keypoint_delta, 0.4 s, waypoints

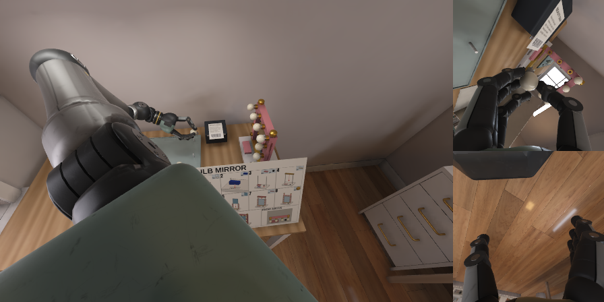R 264 1116 -313, 8 99 -9, 73 1 69, 126, tips 0 -79 143, 23 77 145, 0 78 144, -23 78 145. L -163 605 570, 85 52 -3, 44 -68 59, 23, tips 0 21 144, 23 -15 146, 0 -20 147, -23 -1 144. Base. Head 49 53. Camera 1527, 0 80 60, 100 0 0

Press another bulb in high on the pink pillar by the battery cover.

R500500500500500500500500500t500499499i500500500m500500500r500500500 L607496538509466455526459502t500491497i500505498m500511496r500500500 B500500500 E500500
